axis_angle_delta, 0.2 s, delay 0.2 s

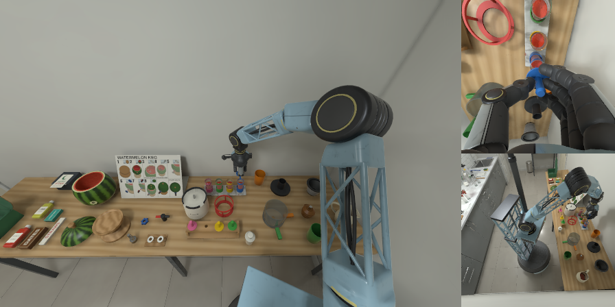R 641 420 222, 12 -1 -99, 91 39 10, 10, tips 0 -16 174, 30 9 176, 0 17 178, -30 9 176. Base. Head 22 41. Camera 19 235 933, 70 28 -66, 37 -93 0

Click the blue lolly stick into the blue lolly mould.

position: 1.0 -0.2 -1.0; rotation: 0.10 -0.99 0.06 0.5; gripper: 0.0; thumb: 0.0 0.7 -0.3; index: 0.0 0.0 0.0; middle: 0.0 -0.9 -0.3; ring: 0.0 0.1 0.0
base: 0.0 0.0 0.0
